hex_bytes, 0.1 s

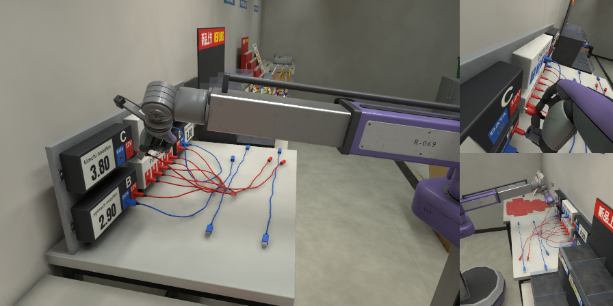R -220 333 754, -44 90 4, 19 5 98, 0, tips 18 36 104, 19 59 104, 7 33 75, -8 29 67, -17 31 60. Base. Camera 1354, 1 39 92, 100 -2 0

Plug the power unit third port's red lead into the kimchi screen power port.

82280480B8047DF7F6FF97FF8237F28047E57E7800800800800800800800800800800800800
